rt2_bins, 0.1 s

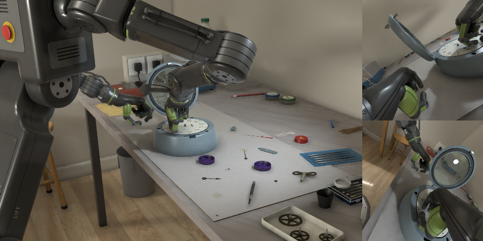R 370 -150 60, 1 1 -100, 67 75 2, 0, tips 18 36 106, 18 58 108, 7 43 73, -10 40 64, -22 39 58. L 449 45 26, 16 -34 -93, -83 47 -31, 3, tips 17 -34 107, 18 -60 107, 6 -43 74, -10 -40 66, -21 -39 59. Base. Camera -638 -989 554, 74 59 -33, 61 -79 -4

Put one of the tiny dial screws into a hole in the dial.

0 128 128 128 128 128 128 253 128 128 128 128 128 128 128 128 128 128 128 128 128 128 128 128 128 128 128 128 128 247 128 128 128 128 128 128 128 128 128 128 128 128 128 128 128 128 128 128
